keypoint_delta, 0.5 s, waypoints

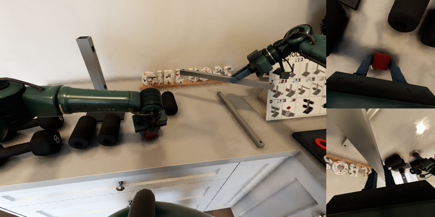R 293 259 501, -60 76 24, -37 0 -93, 20. L -56 417 353, -11 95 31, 95 0 32, 51. Base. Head -7 40. Camera 442, 0 64 77, 100 0 0

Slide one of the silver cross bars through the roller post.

R514505491491500481506500518 L496463499501500500501500501
